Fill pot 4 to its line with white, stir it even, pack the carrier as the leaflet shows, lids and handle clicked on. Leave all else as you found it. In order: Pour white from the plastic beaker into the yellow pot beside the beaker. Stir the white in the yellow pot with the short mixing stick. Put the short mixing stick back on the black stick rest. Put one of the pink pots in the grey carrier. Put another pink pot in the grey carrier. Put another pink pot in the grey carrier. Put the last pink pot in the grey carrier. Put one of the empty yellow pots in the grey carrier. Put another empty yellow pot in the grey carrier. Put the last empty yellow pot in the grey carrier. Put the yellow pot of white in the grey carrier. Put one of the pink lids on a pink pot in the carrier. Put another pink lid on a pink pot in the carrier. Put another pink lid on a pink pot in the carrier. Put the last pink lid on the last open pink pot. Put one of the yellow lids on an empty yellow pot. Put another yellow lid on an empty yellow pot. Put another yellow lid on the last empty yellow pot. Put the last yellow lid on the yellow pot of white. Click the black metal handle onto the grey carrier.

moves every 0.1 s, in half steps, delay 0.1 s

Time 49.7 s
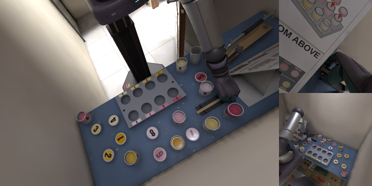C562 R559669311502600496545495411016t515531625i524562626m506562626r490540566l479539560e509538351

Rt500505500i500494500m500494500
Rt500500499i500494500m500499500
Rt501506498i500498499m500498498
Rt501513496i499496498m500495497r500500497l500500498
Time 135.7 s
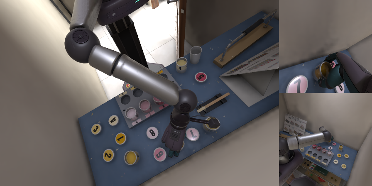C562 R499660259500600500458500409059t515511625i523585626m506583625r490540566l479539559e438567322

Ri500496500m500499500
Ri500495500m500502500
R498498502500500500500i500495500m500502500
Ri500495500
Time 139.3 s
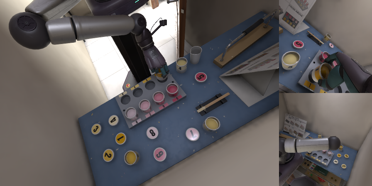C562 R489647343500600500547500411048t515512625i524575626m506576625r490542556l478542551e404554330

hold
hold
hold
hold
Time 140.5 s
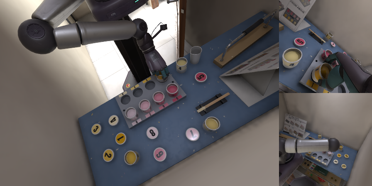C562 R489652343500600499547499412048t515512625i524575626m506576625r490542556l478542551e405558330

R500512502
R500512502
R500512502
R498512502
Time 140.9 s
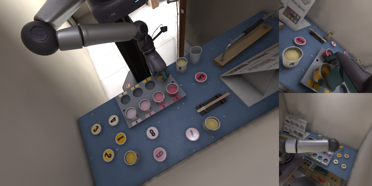C562 R489654343500600499547499412048t515512625i524575626m506576625r490542556l478542551e406560330

R498512502
R498512502
R500512502e497516504
R500510502e495514503
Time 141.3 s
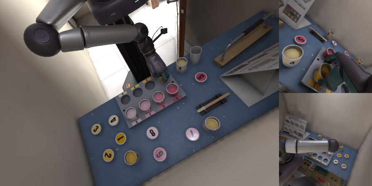C562 R489657343500600499547499412048t515512625i524575626m506576625r490542556l478542551e406561330

Re495510503
hold
hold
Rt502523496i499488497m500489497r500501500
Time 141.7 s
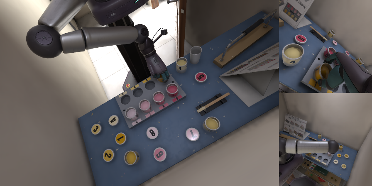C562 R489658343500600499547499412048t515512625i524575626m506576625r490542556l478542551e406563331

R500496502t500508499i500496499m500496499r500501500
Rt500499500i500501500m500501500r500499500
Rt500497500i499503500m500503500r500499500
Rt500496500i499505500m500505500
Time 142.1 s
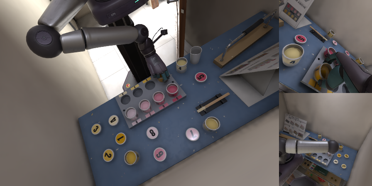C562 R489658343500600499547499412050t515511624i525575625m506576625r490543556l478542551e406563331

Rt500486500i499519500m500518500r500499504l500498504
Ri500519500m500518500l500499503
Rt500492500i500513500m500512500r500499507l501498506
Rl501500503
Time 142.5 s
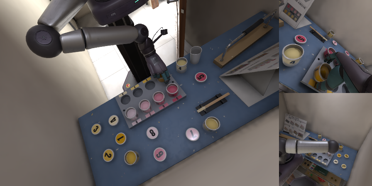C562 R489658343500600499547499412079t515498625i524593626m506592625r490541559l478540553e406563331

R500486502t500499500i500502500m500503500r500500504l500500503
R498462500l500500502
R491442484r500500502
R480432456500502500500
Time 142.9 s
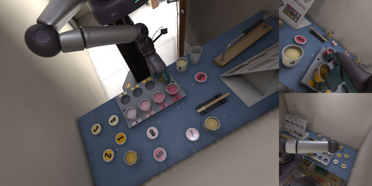C562 R489656343500600499547499412087t515496625i524598626m507598625r490541565l478540558e405561330

R467444425l500500501e455400526
R457466401e449410535
R451488387500502500500e455426534
R449498381e466438530
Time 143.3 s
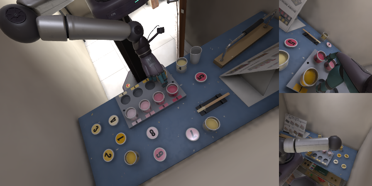C562 R484646332500600500546500411088t515495625i524598626m507598625r490540566l478540559e399545334

R449500381500504500500l501499501e477450524
R449500381e487452518
R449502381
R447502380500502500500
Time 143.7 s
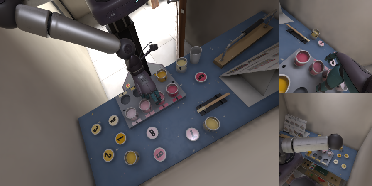C562 R476647312500600500545500410088t515495625i524598626m507598625r490540566l479539560e395536338

R449502381
R449500381498504500500
R449500381498504500500e529484487
R448502383e536490482
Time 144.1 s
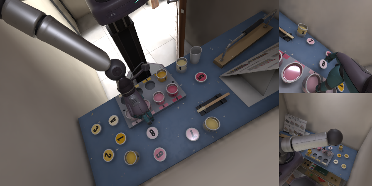C562 R467647291500600500543500410088t515495625i524598626m507598625r490540566l479539560e399529338

R449502381500502500500
R451502381500502500500
R451500381500504500500
R451500381
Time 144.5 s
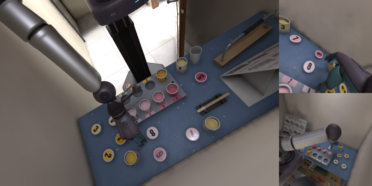C562 R458648270500600501542501409088t515495625i524598626m507598625r490540566l479539560e407527334

R455498390
R462498408498502500500
R473498436
R486498467
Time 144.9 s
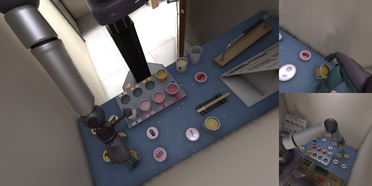C562 R450649250500600501541501409088t515495625i524598626m507598625r490540566l479539560e422528328

hold
hold
hold
hold
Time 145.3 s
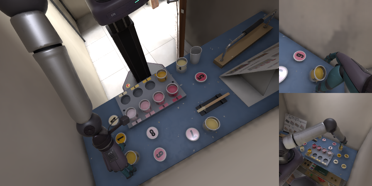C562 R448648246500600501540500408088t515495625i524598626m507598625r490540566l479539560e425529326

hold
R500500502
hold
hold
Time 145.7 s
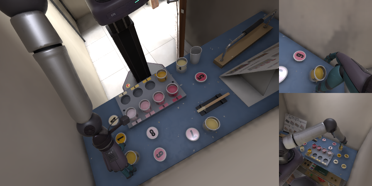C562 R448649246500600500540500408088t515495625i524598626m507598625r490540566l479539560e425530326

hold
R502520502t500505500i500495500m500495500
R502544502498500502500t500510500i500491500
R502562502t500506500i500497500m500495500
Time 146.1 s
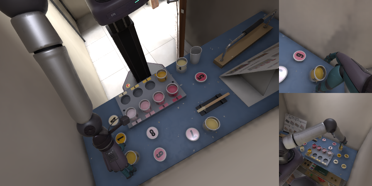C562 R448649246500600500540500408085t515497625i524596626m507597625r490540566l479539560e425530326

R500560502t500503500i500497500m500495500
R500542502t500499500i500501500m500499500
Rt500506500i500497500m500497500r500500499l500500499
R500504502t500502500r499500500
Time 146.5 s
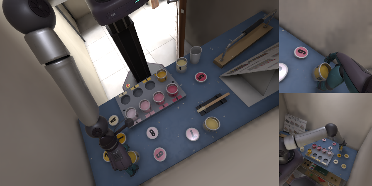C562 R448660246500600500540500408073t515503625i524591626m506591625r490540566l479539560e422539325

Rt500508500i500497500m500495500r500500499
Rt500499500m500499500r500500501
Rt500508500i500497500m500496500r500500499
Rt500496500i500500499m500501500r500500501l500500501
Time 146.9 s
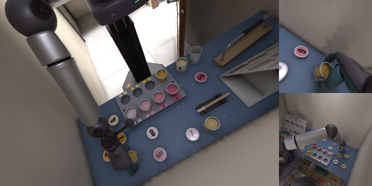C562 R448660246500600499540500408064t515509625i524588626m506588625r490540566l479539559e422540325

Ri500501500
R502498502
R502496502
hold
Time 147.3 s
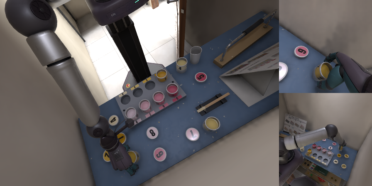C562 R448660246500600500540500408068t515506625i524588626m506588625r490540566l479539560e422540325

hold
hold
R500500502t500503500i500497500m500495500
R500500502502500498500
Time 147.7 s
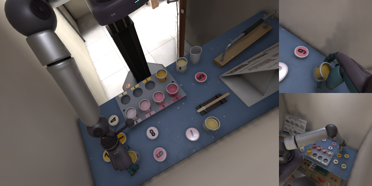C562 R448660246500600500540500408068t515505625i524589626m506588625r490540566l479539560e422540325

Ri500497500m500495500
Rt500503500i500496500m500495500
Rm500495500
Rt500503500i500496500m500495500
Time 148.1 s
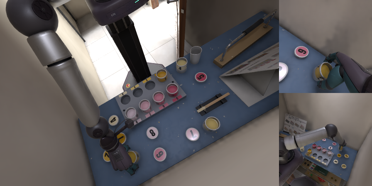C562 R448660246500600501540500408060t515508625i524585626m506582625r490540566l479539560e423540324

Rt499503500i500496500m500495500
Rt499503500i500496500m500501500
Rt500503500i500495500
Rt500498500i500495500m500501500
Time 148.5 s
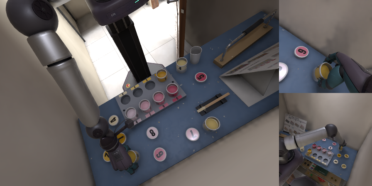C562 R448660246500600501540500408053t515511625i524580626m506578626r490540566l479539560e423540324

Ri500498500
Rt501511499i500495499m500494499r500500498l500501499
Rt501523497i499490498m500490498r500500497l501500497
Rt502531494i499486497m500487496r500500497l501500497
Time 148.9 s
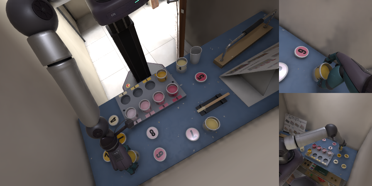C562 R448660246500600501540500408052t515511625i524576626m506578625r490540566l478539560e423540324

Rt502528494i498485497r500500497l501501497
R500498502498500502500t502530494i498483497m499485496r500500497l501500497
Rr500500497l501500498
Rr500500497l500500498
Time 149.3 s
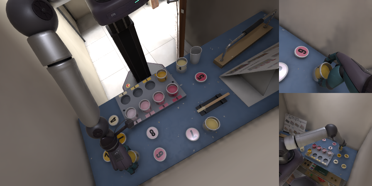C562 R448660246500600500540500408048t515514625i524576625m506577625r490540562l479540556e423540324

hold
Rt503530493r500501497l500500498
hold
Rl500501498
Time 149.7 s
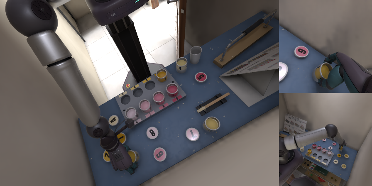C562 R448660246500600500540500408048t515513625i524575626m506576625r490540559l479540554e422540325

R500494502
R499476504r499501499
R499452504
R502420511l500501499
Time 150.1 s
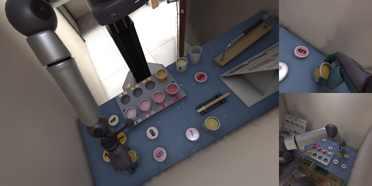C562 R448660246500600500540500408048t515513624i524576626m506577625r490541557l478541552e422540325

R506400521500496500500r500501499
R512398547500490500500
R517410574500484500500
R524438602500480500500
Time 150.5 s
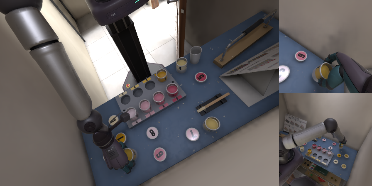C562 R449645249500600499542500409048t515513624i524576626m506577625r490542556l478542551e422526328

R531462618500476500500
R534480626500474500500
R536486626502472500500
R534490626502472500500
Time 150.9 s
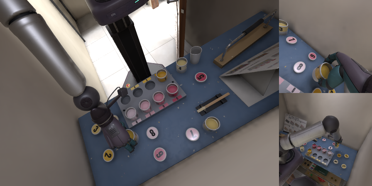C562 R453637267499600499553499415048t515513624i524576626m506577625r490542556l478542551e410516337

R534492628500472498500
R534492628500474498500
R534492628500474498500e442506540
R536492628502474500500e451506536
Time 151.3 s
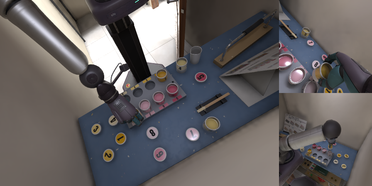C562 R459636289500600499566499425048t515513624i524576626m506577625r490542556l478542551e398515345

R536492628502472500500e455508533
R534492628500472500500e462506530
R532494628500472500500e469508525
R532504624500474498500e470522517
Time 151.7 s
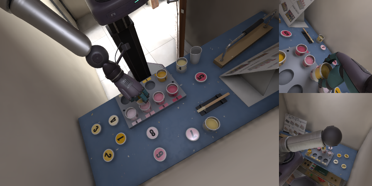C562 R465635311499600499578500437048t515513624i524576626m506577625r490542556l478542551e390516351

R531516618502476498500e470540507
R524542594500482500500e469570494
R518564568500486500500e472594485
R509574538e477598484
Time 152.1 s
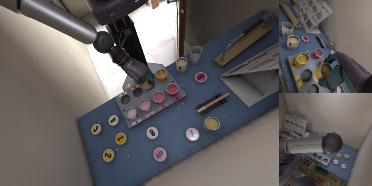C562 R470637330500600499586500449048t515513624i524576626m506577625r490542556l478542551e384523352

R505566519e484582487
R502542509e493554493
R501520504e496526497
Re502508498
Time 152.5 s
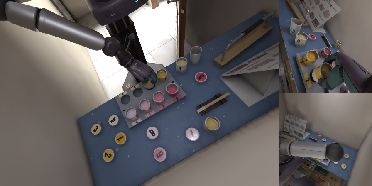C562 R471649335500600499587499451048t515513624i524576626m506577625r490542556l478542551e381538350

hold
R500498502
hold
R499500504
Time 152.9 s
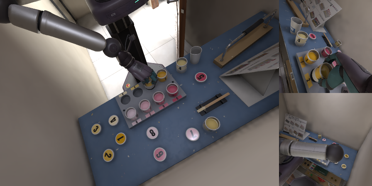C562 R472650335500600499587500451048t515513624i524576626m506577625r490542556l478542551e381539350

R499504506502498500500
R499508506
R499510504
R499512504
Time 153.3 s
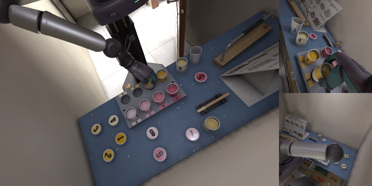C562 R471650336500600500588500452048t515513624i524576626m506577625r490542556l478542551e381539350

R499512504
R500512502
R500512502
R500512502
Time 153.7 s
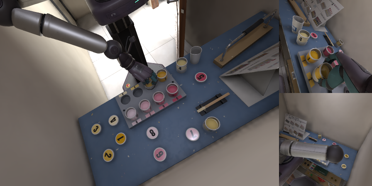C562 R471653336500600500588500452048t515513624i524576626m506577625r490542556l478542551e381541349

R500512502
R500512502
R502514502
R502514500
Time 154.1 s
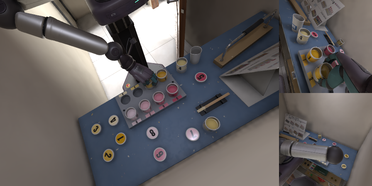C562 R471655336500600500588500452048t515513624i524576626m506577625r490542556l478542551e380544349

R500512500
R500512502t501530493i498483496m500485496r500501500e495518503
hold
hold
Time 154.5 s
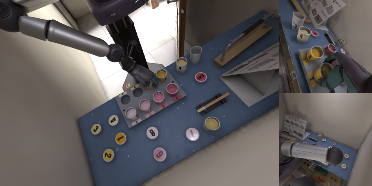C562 R471658336500600500588500452048t515513624i524576626m506577625r490543556l478542551e380547349

hold
hold
Rt502516498i499492498m500493498
R500496500t501500500i500500501m500499500
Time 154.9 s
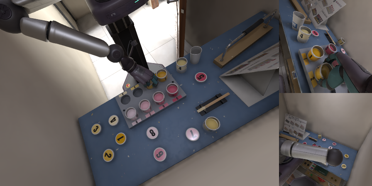C562 R471658336500600500588500452048t513513624i523575625m506576625r490543556l478542551e380548349

Rt500498500i500502500m500502500
Rt500496500i500504500m500504500
Rt500492500i500511500m500510500r500499502l500499501
Rt501485500i500518500m500517500r500500504l501497503
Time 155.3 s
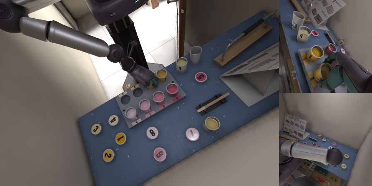C562 R471658336500600500588500452054t514510624i524578626m506579625r490543556l478542551e380548349

Rt501490500i500514500m500513500r500499504l501498505
Rr500497504
Rt501501500r500497504l500500502
Rr500499505l500500502
